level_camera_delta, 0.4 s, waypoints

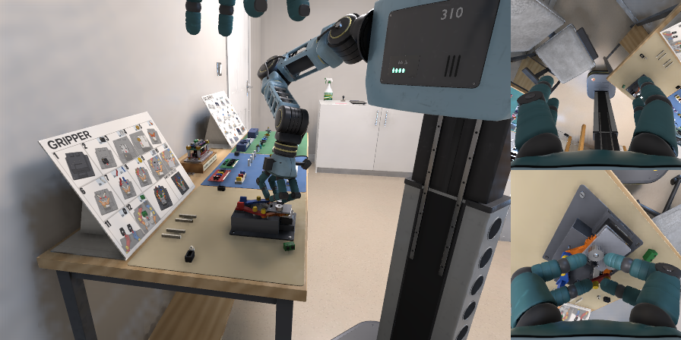R 49 339 697, -18 98 -10, 49 0 -87, 18, tips 19 -18 109, 19 17 109, -19 13 106, -19 -12 106. L -17 -47 294, 0 100 0, -50 0 87, 112, tips 19 66 131, 19 -66 131, -19 -66 131, -19 66 131. Base. Camera 401, 0 33 94, 100 0 0

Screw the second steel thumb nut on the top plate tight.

R501500497500481500501i500501500m500504502r500496502 L500500500500500500500 B500500500
